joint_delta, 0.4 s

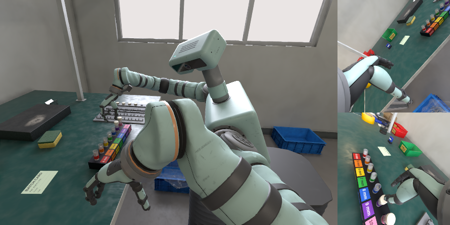R joints 100 49 -47 93 110 -90 55, 619 -24 98, -21 16 -97, 76 64 -6, 16, tips 12 19 105, 13 59 106, 5 37 62. L joints -44 74 108 128 139 -103 53, 355 434 194, 0 0 -100, -100 0 0, 81, tips 13 10 103, 18 -89 104, 3 -90 105. Torso joints 48. Base. Camera 224 648 494, 17 -88 -44, -98 -19 1

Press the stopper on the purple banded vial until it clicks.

R520523464573429485605499t500500500i500500500m500500499 L500500498501499501500500 B500500500
